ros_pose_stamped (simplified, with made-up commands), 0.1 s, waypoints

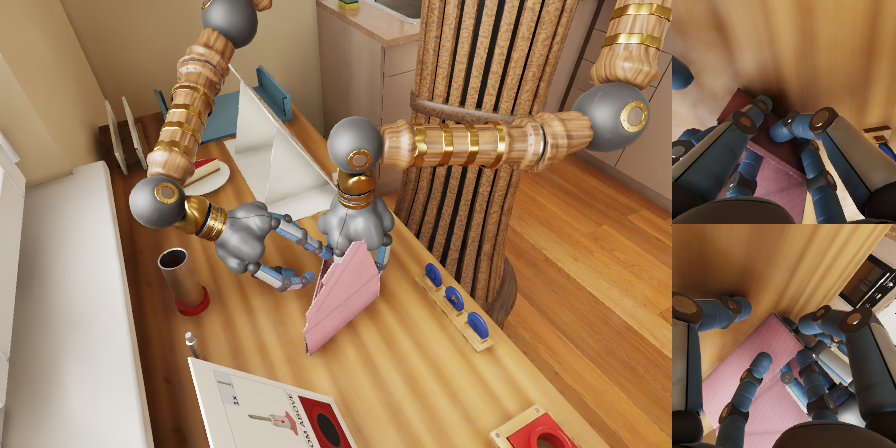R 632 -162 60, -44 62 -65, -23 62 75, 78, tips 0 -60 179, 35 0 178, -2 38 191, -34 0 179. L 593 -75 33, -1 0 -100, -100 6 1, 1, tips 0 -8 162, 26 -7 189, 0 -29 185, -32 -2 189. Base. Camera 1063 135 646, -64 -34 -69, -44 90 -4
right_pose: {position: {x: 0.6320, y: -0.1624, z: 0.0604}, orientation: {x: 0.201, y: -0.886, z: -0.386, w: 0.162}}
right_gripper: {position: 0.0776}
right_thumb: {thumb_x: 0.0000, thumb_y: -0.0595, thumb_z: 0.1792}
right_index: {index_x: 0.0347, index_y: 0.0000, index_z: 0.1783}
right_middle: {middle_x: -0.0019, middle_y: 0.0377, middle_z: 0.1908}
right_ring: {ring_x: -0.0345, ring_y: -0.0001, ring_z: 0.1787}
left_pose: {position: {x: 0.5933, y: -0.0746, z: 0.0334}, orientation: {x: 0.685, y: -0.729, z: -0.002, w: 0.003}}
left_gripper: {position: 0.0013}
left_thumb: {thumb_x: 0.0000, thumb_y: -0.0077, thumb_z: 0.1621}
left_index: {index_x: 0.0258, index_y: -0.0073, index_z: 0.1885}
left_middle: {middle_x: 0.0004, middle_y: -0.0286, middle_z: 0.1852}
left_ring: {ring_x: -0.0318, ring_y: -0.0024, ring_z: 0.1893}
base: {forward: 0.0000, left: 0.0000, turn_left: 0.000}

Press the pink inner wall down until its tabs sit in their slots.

right_pose: {position: {x: 0.6297, y: -0.1613, z: 0.0518}, orientation: {x: 0.199, y: -0.889, z: -0.381, w: 0.158}}
right_gripper: {position: 0.0633}
right_index: {index_x: 0.0351, index_y: 0.0000, index_z: 0.1784}
right_middle: {middle_x: -0.0018, middle_y: 0.0315, middle_z: 0.1897}
right_ring: {ring_x: -0.0346, ring_y: 0.0000, ring_z: 0.1787}
left_pose: {position: {x: 0.5925, y: -0.0743, z: 0.0309}, orientation: {x: 0.686, y: -0.728, z: -0.004, w: 0.008}}
left_gripper: {position: 0.0001}
left_thumb: {thumb_x: 0.0000, thumb_y: -0.0136, thumb_z: 0.1568}
left_index: {index_x: 0.0259, index_y: -0.0105, index_z: 0.1886}
left_middle: {middle_x: 0.0007, middle_y: -0.0169, middle_z: 0.1811}
left_ring: {ring_x: -0.0320, ring_y: -0.0022, ring_z: 0.1895}
base: {forward: -0.0001, left: 0.0000, turn_left: 0.001}
